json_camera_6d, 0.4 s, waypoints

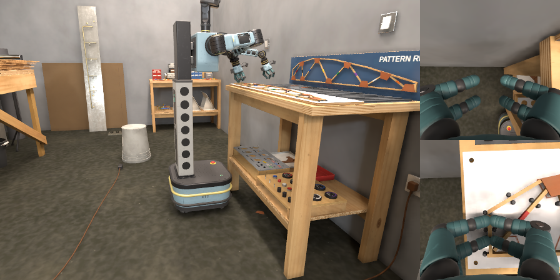R 237 -431 1949, 32 88 33, 22 27 -94, 0, tips 19 -6 108, 19 7 108, -19 7 109, -19 -7 109. L 517 -522 2198, 41 84 35, 23 27 -93, 28, tips 19 22 109, 19 -22 109, -19 -22 109, -19 22 109. Base. Camera 998, 0 -96 -28
{"right": {"position": [0.237, -0.431, 1.949], "rotation": [0.920, -0.377, 0.104, 0.218, 0.274, -0.937], "gripper": 0.000, "thumb": [0.019, -0.006, 0.108], "index": [0.019, 0.007, 0.108], "middle": [-0.019, 0.007, 0.109], "ring": [-0.019, -0.007, 0.109]}, "left": {"position": [0.517, -0.522, 2.198], "rotation": [0.881, -0.464, 0.087, 0.235, 0.272, -0.933], "gripper": 0.028, "thumb": [0.019, 0.022, 0.109], "index": [0.019, -0.022, 0.109], "middle": [-0.019, -0.022, 0.109], "ring": [-0.019, 0.022, 0.109]}, "base": [0.000, 0.000, 0.000]}

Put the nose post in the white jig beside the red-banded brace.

{"right": {"position": [0.237, -0.429, 1.950], "rotation": [0.920, -0.377, 0.104, 0.218, 0.274, -0.937], "gripper": 0.000, "thumb": [0.019, -0.005, 0.108], "index": [0.019, 0.005, 0.107], "middle": [-0.019, 0.005, 0.108], "ring": [-0.019, -0.004, 0.107]}, "left": {"position": [0.517, -0.522, 2.198], "rotation": [0.881, -0.464, 0.087, 0.235, 0.271, -0.933], "gripper": 0.028, "thumb": [0.019, 0.022, 0.109], "index": [0.019, -0.022, 0.109], "middle": [-0.019, -0.022, 0.109], "ring": [-0.019, 0.022, 0.109]}, "base": [0.000, 0.000, 0.000]}
